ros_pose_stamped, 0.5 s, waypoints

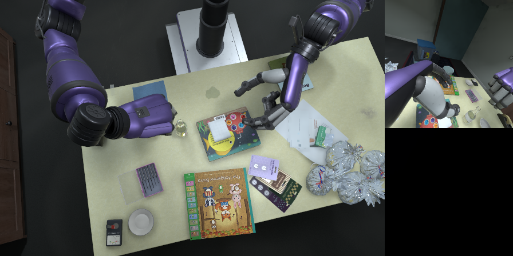R 705 -431 250, 0 -1 -100, -27 96 -1, 17, tips 26 58 218, 42 100 219, 11 101 219, -18 73 103, -38 72 94. L 739 -101 306, 1 -82 -57, -100 -3 2, 83, tips 26 -27 218, 41 -135 219, 11 -137 219, -17 -70 115, -38 -68 104. Camera 985 -352 1157, -24 6 -97, 22 98 0
right_pose: {position: {x: 0.7053, y: -0.4314, z: 0.2496}, orientation: {x: 0.136, y: -0.991, z: 0.003, w: 0.002}}
right_gripper: {position: 0.0167}
right_thumb: {thumb_x: 0.0264, thumb_y: 0.0577, thumb_z: 0.2181}
right_index: {index_x: 0.0417, index_y: 0.1003, index_z: 0.2192}
right_middle: {middle_x: 0.0111, middle_y: 0.1009, middle_z: 0.2194}
right_ring: {ring_x: -0.0176, ring_y: 0.0726, ring_z: 0.1034}
right_little: {little_x: -0.0382, little_y: 0.0716, little_z: 0.0940}
left_pose: {position: {x: 0.7391, y: -0.1012, z: 0.3062}, orientation: {x: 0.640, y: -0.614, z: 0.323, w: 0.329}}
left_gripper: {position: 0.0834}
left_thumb: {thumb_x: 0.0262, thumb_y: -0.0265, thumb_z: 0.2178}
left_index: {index_x: 0.0415, index_y: -0.1355, index_z: 0.2195}
left_middle: {middle_x: 0.0109, middle_y: -0.1367, middle_z: 0.2193}
left_ring: {ring_x: -0.0175, ring_y: -0.0703, ring_z: 0.1149}
left_little: {little_x: -0.0376, little_y: -0.0682, little_z: 0.1039}

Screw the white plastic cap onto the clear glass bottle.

right_pose: {position: {x: 0.7072, y: -0.3753, z: 0.2484}, orientation: {x: 0.310, y: -0.951, z: -0.001, w: 0.000}}
right_gripper: {position: 0.0019}
right_thumb: {thumb_x: 0.0269, thumb_y: 0.0630, thumb_z: 0.2169}
right_index: {index_x: 0.0407, index_y: 0.0983, index_z: 0.2192}
right_middle: {middle_x: 0.0110, middle_y: 0.0983, middle_z: 0.2184}
right_ring: {ring_x: -0.0179, ring_y: 0.0731, ring_z: 0.1030}
right_little: {little_x: -0.0370, little_y: 0.0706, little_z: 0.0948}
left_pose: {position: {x: 0.7396, y: -0.1533, z: 0.1980}, orientation: {x: 0.608, y: -0.637, z: 0.322, w: 0.347}}
left_gripper: {position: 0.0850}
left_thumb: {thumb_x: 0.0262, thumb_y: -0.0264, thumb_z: 0.2178}
left_index: {index_x: 0.0415, index_y: -0.1375, index_z: 0.2195}
left_middle: {middle_x: 0.0109, middle_y: -0.1377, middle_z: 0.2193}
left_ring: {ring_x: -0.0175, ring_y: -0.0705, ring_z: 0.1156}
left_little: {little_x: -0.0373, little_y: -0.0680, little_z: 0.1038}
